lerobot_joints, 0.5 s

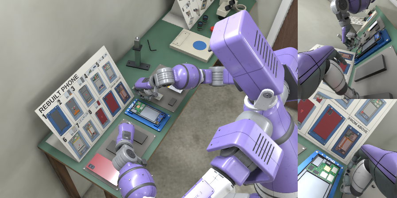R joints 73 17 -50 99 16 -91 50, 575 -34 30, 2 0 -100, 100 0 2, 11, tips 17 28 107, 18 64 108, 6 44 68, -10 41 61. L joints 60 69 -47 109 112 -25 -68, 520 194 58, 47 -27 -84, -31 84 -44, 55, tips 15 1 125, 15 -94 126, 6 -44 74, -10 -40 66. Torso joints 407. Base. Camera 87 708 1159, 32 -52 -79, -85 -53 0
{"right_j1.pos": 73.4, "right_j2.pos": 17.1, "right_j3.pos": -49.6, "right_j4.pos": 98.9, "right_j5.pos": 16.4, "right_j6.pos": -90.6, "right_j7.pos": 50.0, "right_grip.pos": 11, "right_thumb_x.pos": 17.5, "right_thumb_y.pos": 28.4, "right_thumb_z.pos": 106.9, "right_index_x.pos": 17.5, "right_index_y.pos": 64.0, "right_index_z.pos": 108.3, "right_middle_x.pos": 6.3, "right_middle_y.pos": 44.1, "right_middle_z.pos": 68.2, "right_ring_x.pos": -9.9, "right_ring_y.pos": 41.1, "right_ring_z.pos": 60.9, "left_j1.pos": 59.9, "left_j2.pos": 68.9, "left_j3.pos": -47.1, "left_j4.pos": 108.9, "left_j5.pos": 111.6, "left_j6.pos": -25.2, "left_j7.pos": -67.8, "left_grip.pos": 58, "left_thumb_x.pos": 14.6, "left_thumb_y.pos": 1.4, "left_thumb_z.pos": 124.7, "left_index_x.pos": 14.6, "left_index_y.pos": -94.5, "left_index_z.pos": 125.9, "left_middle_x.pos": 6.4, "left_middle_y.pos": -43.6, "left_middle_z.pos": 74.1, "left_ring_x.pos": -10.0, "left_ring_y.pos": -40.2, "left_ring_z.pos": 65.8, "t1.pos": 407.4, "forward.pos": 0.0, "left.pos": 0.0, "turn_left.pos": 0.0}

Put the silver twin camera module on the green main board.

{"right_j1.pos": 75.8, "right_j2.pos": 6.3, "right_j3.pos": -54.9, "right_j4.pos": 90.7, "right_j5.pos": 11.2, "right_j6.pos": -91.1, "right_j7.pos": 54.6, "right_grip.pos": 0, "right_thumb_x.pos": 17.8, "right_thumb_y.pos": 30.1, "right_thumb_z.pos": 105.1, "right_index_x.pos": 18.7, "right_index_y.pos": 60.4, "right_index_z.pos": 106.5, "right_middle_x.pos": 6.4, "right_middle_y.pos": 43.6, "right_middle_z.pos": 68.5, "right_ring_x.pos": -9.9, "right_ring_y.pos": 41.2, "right_ring_z.pos": 61.0, "left_j1.pos": 59.9, "left_j2.pos": 68.9, "left_j3.pos": -47.0, "left_j4.pos": 108.9, "left_j5.pos": 111.6, "left_j6.pos": -25.2, "left_j7.pos": -67.8, "left_grip.pos": 58, "left_thumb_x.pos": 14.7, "left_thumb_y.pos": 1.4, "left_thumb_z.pos": 124.7, "left_index_x.pos": 14.6, "left_index_y.pos": -94.6, "left_index_z.pos": 125.9, "left_middle_x.pos": 6.4, "left_middle_y.pos": -43.7, "left_middle_z.pos": 73.9, "left_ring_x.pos": -10.0, "left_ring_y.pos": -40.2, "left_ring_z.pos": 65.9, "t1.pos": 407.1, "forward.pos": 0.0, "left.pos": -0.1, "turn_left.pos": 0.0}
